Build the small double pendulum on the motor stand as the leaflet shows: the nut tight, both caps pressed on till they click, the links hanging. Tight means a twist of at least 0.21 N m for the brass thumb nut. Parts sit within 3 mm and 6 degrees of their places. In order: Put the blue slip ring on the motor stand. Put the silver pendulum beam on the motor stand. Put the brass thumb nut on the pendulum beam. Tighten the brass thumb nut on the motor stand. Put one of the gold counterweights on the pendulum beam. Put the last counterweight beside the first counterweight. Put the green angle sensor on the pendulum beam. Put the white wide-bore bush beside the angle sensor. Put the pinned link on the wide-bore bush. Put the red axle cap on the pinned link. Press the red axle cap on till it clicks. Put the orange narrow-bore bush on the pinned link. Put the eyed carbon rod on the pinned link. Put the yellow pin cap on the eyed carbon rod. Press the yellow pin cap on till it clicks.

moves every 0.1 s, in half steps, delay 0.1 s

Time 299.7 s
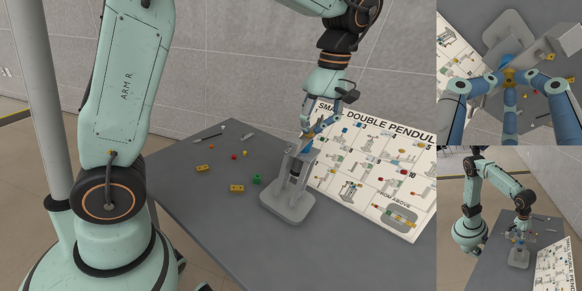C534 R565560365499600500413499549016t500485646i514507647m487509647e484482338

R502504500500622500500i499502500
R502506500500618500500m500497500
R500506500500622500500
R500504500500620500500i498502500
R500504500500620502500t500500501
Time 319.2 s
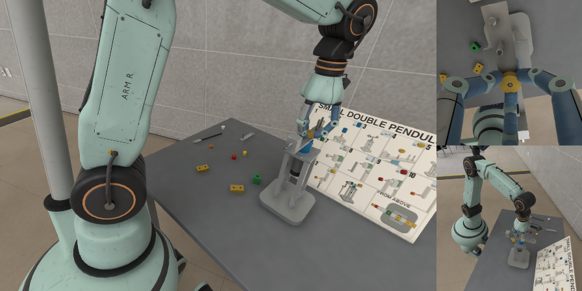C534 R565564365500600500503500400021t500482646i518508646m486511646e484482338

R500498498500512500500
R500498498500510500500i464488476m527476476
R500498498500510500500
R500498498500508500500
R500498498500508500500
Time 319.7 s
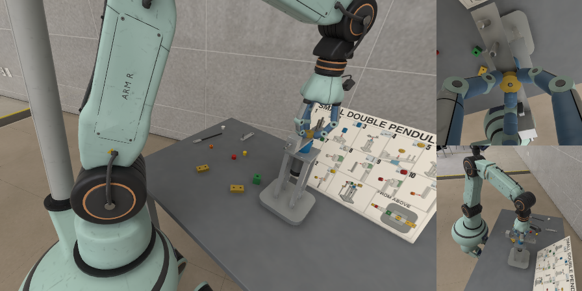C534 R565564365500600500492500400021t500482646i518508646m486510646e484482338

R500498498500510500500t501524485i464488476m530482477
R500498498500510500500t501524485m531487478
R500498498500510500500
R500498498500508500500
R500498496500508500500
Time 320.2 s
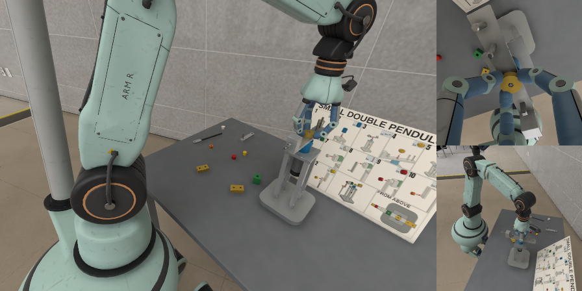C534 R565564366500600500485500401020t500483645i518509646m484504645e484482338

R500498496500510500500t501523486m532487478
R500498496500510500500
R500498496500510500500
R500498496500510500500
R500498496500510500500
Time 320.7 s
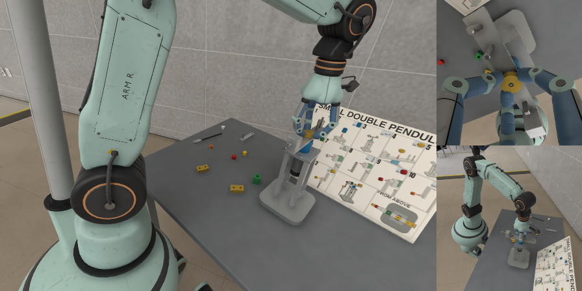C534 R565564366500600500478500403020t500483645i519508646m484506645e484482338

R500498496500510500500m532487477
R500498496500510500500
R500498496500514500500t501523487i462490475
R500498496500520500500
R500498496500522500500
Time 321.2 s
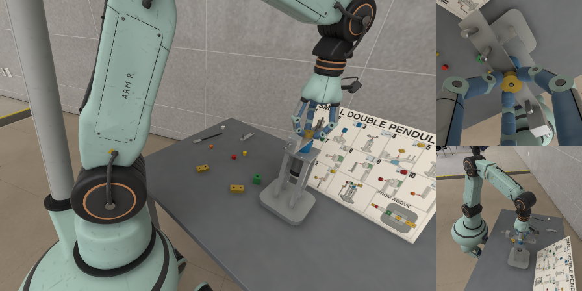C534 R565564366500600500469500405020t500483645i520507646m485507645e484482338

R500498496500520500500t501522487
R500500496500512500500
R500500496
hold
hold
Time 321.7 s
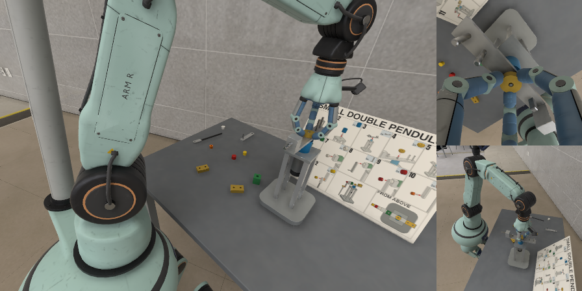C534 R565564366500600500457500410020t500483645i518509646m485509646e484482338

R500500498
Rt501522488i462490475m531483477
hold
Rt501522488
R500500500t501522488
Rt501522488
Rt501521488
Rt501521488
Rt501515492i471490483m523487485
Rt500505498i491497497m507496497
Rt500499500i501501500m499501500
Rt500497500i502502500m497502500
Rt500496500i503502500m497502500
hold
Ri501501500
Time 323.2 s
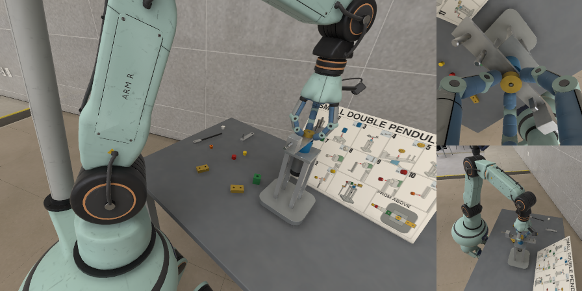C534 R565564366500600499457499410028t500480646i521512647m482512646e484483338

Rt500498500m497501500
Rt500497501
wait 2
R500480498t500498500i501501500m498500500
R498462496500494500500t500498500
R498470496500462500500
R500490498500428500500
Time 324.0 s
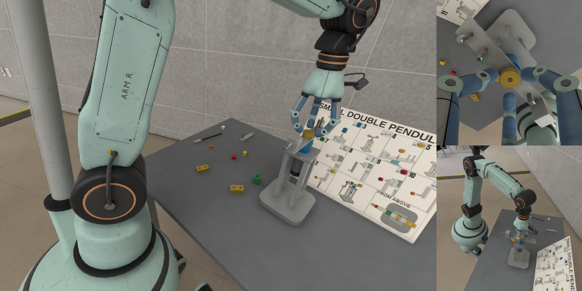C534 R565560365500600500458500409035t500475646i522513647m478513646e483482338

R502500500500412500500
R500500500500410500500
R500500500500406500500
R500500500500408500500
R500500500500408500500
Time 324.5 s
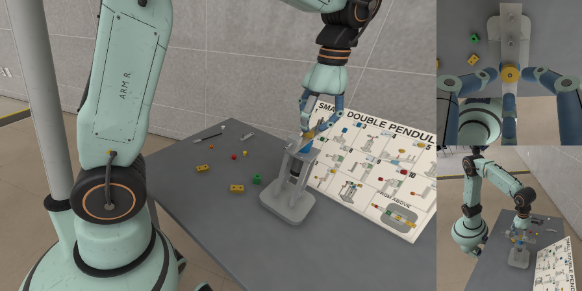C534 R564558365500600500534500406036t500474647i523513647m478513646e483482338

R500502500500414500500
R500506500500446500500
R500510500500482500500
R500514500
R500518500
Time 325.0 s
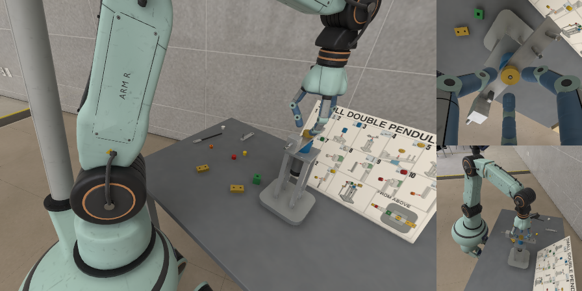C534 R565559365500600500581500441036t500474647i523513647m478513646e483482338

R500516500
R500510500
R500506500
hold
hold
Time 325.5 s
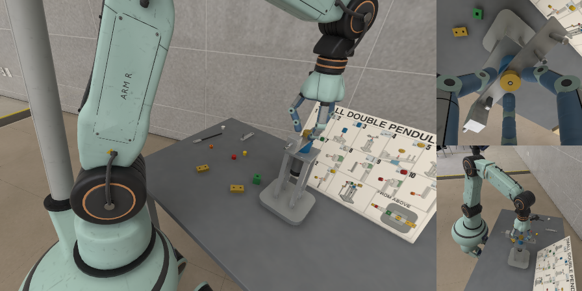C534 R565563365500600500581500441036t500474647i523513647m478513646e483482338

hold
R500502502t500505500i496497500m504498500
R500504502
Rt500505500i496497500
R500500500500502500500t500505500i495498500m504498500
R500500500500512500500t500505500i495498500m504498500
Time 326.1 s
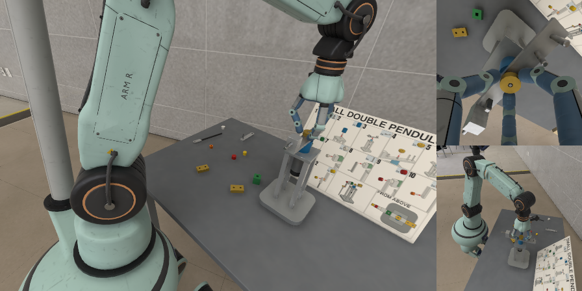C534 R565564365500600500580500441027t500479647i519511647m481511646e483482338

R500500500500522500500t500505500i499500500
R500500500500526500500t500505498i492496496m507496497
R500500500500528500500t500515491i478488487m519488488
R500502498500526500500t500524485i467483477m529482478
R500500498500524500500t500525484i465483474m531481476
